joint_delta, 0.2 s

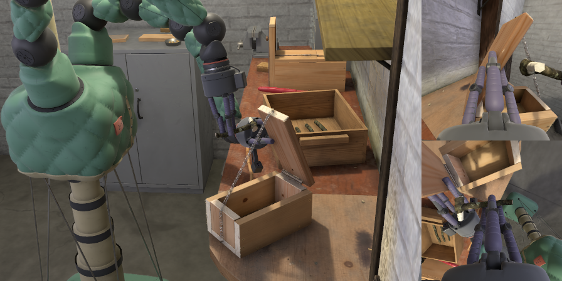R joints 3 19 25 90 -48 42 63, 570 -278 234, 18 -18 -97, -55 -84 6, 18. L joints -16 82 17 58 -40 -75 38, 684 -260 214, 58 -75 32, -76 -35 55, 30. Torso joints 387. Camera 792 -1398 762, -21 87 -44, 98 21 -5

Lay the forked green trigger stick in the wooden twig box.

R447536471458618553493482 L496497506502491505454470
